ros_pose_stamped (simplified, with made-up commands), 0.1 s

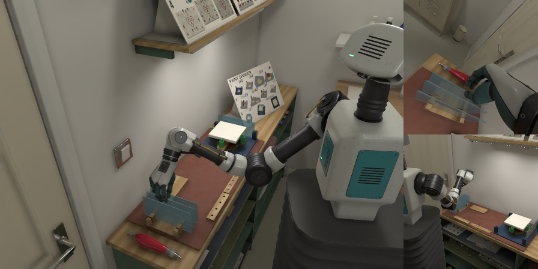R 569 -78 152, 2 7 -100, 36 93 7, 9, tips 15 35 125, 24 59 125, 6 59 126, -10 40 66, -21 39 60. Base. Camera 331 759 970, 10 -84 -54, -99 -12 -1
pose: {position: {x: 0.5688, y: -0.0784, z: 0.1521}, orientation: {x: 0.183, y: 0.983, z: 0.035, w: 0.006}}
gripper: {position: 0.0085}
thumb: {thumb_x: 0.0151, thumb_y: 0.0352, thumb_z: 0.1247}
index: {index_x: 0.0236, index_y: 0.0589, index_z: 0.1251}
middle: {middle_x: 0.0064, middle_y: 0.0586, middle_z: 0.1256}
ring: {ring_x: -0.0100, ring_y: 0.0404, ring_z: 0.0661}
little: {little_x: -0.0214, little_y: 0.0390, little_z: 0.0595}
base: {forward: 0.0000, left: 0.0000, turn_left: 0.000}

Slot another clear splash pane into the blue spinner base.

pose: {position: {x: 0.5710, y: -0.0741, z: 0.1524}, orientation: {x: 0.174, y: 0.984, z: 0.035, w: 0.008}}
middle: {middle_x: 0.0064, middle_y: 0.0585, middle_z: 0.1257}
ring: {ring_x: -0.0101, ring_y: 0.0407, ring_z: 0.0662}
little: {little_x: -0.0212, little_y: 0.0390, little_z: 0.0596}
